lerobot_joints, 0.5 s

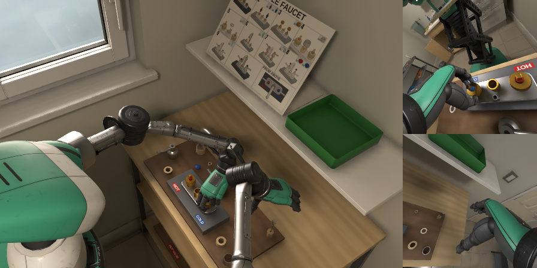R joints 101 17 -87 84 -117 82 -112, 570 27 327, 0 0 -100, 100 0 0, 96, tips 15 -12 123, 21 106 124, 4 106 125, -13 107 122, -28 104 102. L joints 80 38 -95 60 118 -95 -126, 473 239 90, -1 1 -100, 82 57 0, 36, tips 16 -22 125, 24 -73 125, 6 -72 126, -10 -43 56, -22 -42 51. Torso joints 303. Base. Camera 195 -479 1237, 22 65 -73, 95 -31 2
{"right_j1.pos": 101.4, "right_j2.pos": 17.1, "right_j3.pos": -86.6, "right_j4.pos": 84.2, "right_j5.pos": -117.5, "right_j6.pos": 81.8, "right_j7.pos": -111.8, "right_grip.pos": 100, "right_thumb_x.pos": 14.9, "right_thumb_y.pos": -12.0, "right_thumb_z.pos": 123.1, "right_index_x.pos": 21.1, "right_index_y.pos": 105.6, "right_index_z.pos": 124.2, "right_middle_x.pos": 3.9, "right_middle_y.pos": 106.3, "right_middle_z.pos": 125.3, "right_ring_x.pos": -12.5, "right_ring_y.pos": 106.7, "right_ring_z.pos": 121.6, "right_little_x.pos": -28.2, "right_little_y.pos": 104.4, "right_little_z.pos": 102.2, "left_j1.pos": 80.1, "left_j2.pos": 38.3, "left_j3.pos": -95.1, "left_j4.pos": 60.3, "left_j5.pos": 117.6, "left_j6.pos": -94.7, "left_j7.pos": -125.7, "left_grip.pos": 37, "left_thumb_x.pos": 15.7, "left_thumb_y.pos": -21.8, "left_thumb_z.pos": 124.8, "left_index_x.pos": 24.0, "left_index_y.pos": -73.2, "left_index_z.pos": 125.4, "left_middle_x.pos": 6.3, "left_middle_y.pos": -72.1, "left_middle_z.pos": 125.5, "left_ring_x.pos": -10.2, "left_ring_y.pos": -42.7, "left_ring_z.pos": 55.8, "left_little_x.pos": -21.8, "left_little_y.pos": -41.8, "left_little_z.pos": 51.1, "t1.pos": 302.8, "forward.pos": 0.0, "left.pos": 0.0, "turn_left.pos": 0.0}

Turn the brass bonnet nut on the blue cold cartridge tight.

{"right_j1.pos": 101.2, "right_j2.pos": 17.2, "right_j3.pos": -86.6, "right_j4.pos": 84.2, "right_j5.pos": -117.5, "right_j6.pos": 81.7, "right_j7.pos": -111.7, "right_grip.pos": 100, "right_thumb_x.pos": 14.9, "right_thumb_y.pos": -12.0, "right_thumb_z.pos": 123.1, "right_index_x.pos": 21.1, "right_index_y.pos": 105.6, "right_index_z.pos": 124.2, "right_middle_x.pos": 3.9, "right_middle_y.pos": 106.3, "right_middle_z.pos": 125.3, "right_ring_x.pos": -12.6, "right_ring_y.pos": 106.7, "right_ring_z.pos": 121.6, "right_little_x.pos": -28.2, "right_little_y.pos": 104.3, "right_little_z.pos": 102.2, "left_j1.pos": 76.8, "left_j2.pos": 62.6, "left_j3.pos": -93.9, "left_j4.pos": 89.1, "left_j5.pos": 118.6, "left_j6.pos": -52.1, "left_j7.pos": -68.7, "left_grip.pos": 44, "left_thumb_x.pos": 15.7, "left_thumb_y.pos": -17.5, "left_thumb_z.pos": 124.8, "left_index_x.pos": 24.0, "left_index_y.pos": -74.5, "left_index_z.pos": 125.4, "left_middle_x.pos": 6.3, "left_middle_y.pos": -75.3, "left_middle_z.pos": 125.4, "left_ring_x.pos": -10.2, "left_ring_y.pos": -41.7, "left_ring_z.pos": 59.8, "left_little_x.pos": -21.8, "left_little_y.pos": -40.8, "left_little_z.pos": 54.1, "t1.pos": 303.7, "forward.pos": 0.0, "left.pos": 0.1, "turn_left.pos": 0.0}
